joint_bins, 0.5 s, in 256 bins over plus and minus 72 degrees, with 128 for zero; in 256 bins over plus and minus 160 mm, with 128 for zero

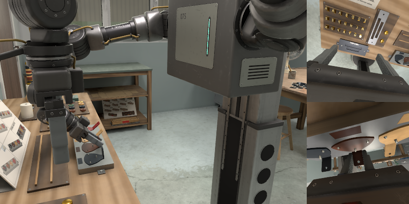R joints 82 13 -129 72 -75 46 -37, 392 -215 31, -74 3 -68, -4 -100 0, 26. L joints 117 30 -115 101 -75 20 158, 535 249 273, 0 0 -100, 0 -100 0, 110. Torso joints 733. Base. Camera 539 655 450, -38 -88 -29, -92 39 1

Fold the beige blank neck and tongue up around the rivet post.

130 132 133 136 129 121 134 97 128 128 128 128 128 128 128 255 128 128 128 128
